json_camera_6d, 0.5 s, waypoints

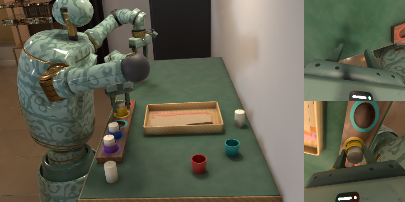R -131 29 1354, 7 90 43, -89 25 -37, 49. L -54 -208 1596, 7 90 43, -61 38 -70, 64. Base. Camera 1467, -8 -90 -44
{"right": {"position": [-0.131, 0.029, 1.354], "rotation": [0.442, 0.363, -0.820, -0.895, 0.248, -0.372], "gripper": 0.049}, "left": {"position": [-0.054, -0.208, 1.596], "rotation": [0.791, 0.213, -0.573, -0.608, 0.381, -0.697], "gripper": 0.064}, "base": [0.000, 0.000, 0.000]}

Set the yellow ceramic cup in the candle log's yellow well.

{"right": {"position": [-0.130, 0.037, 1.358], "rotation": [0.442, 0.363, -0.820, -0.895, 0.248, -0.372], "gripper": 0.043}, "left": {"position": [-0.054, -0.208, 1.596], "rotation": [0.791, 0.213, -0.573, -0.608, 0.381, -0.697], "gripper": 0.064}, "base": [0.000, 0.000, 0.000]}
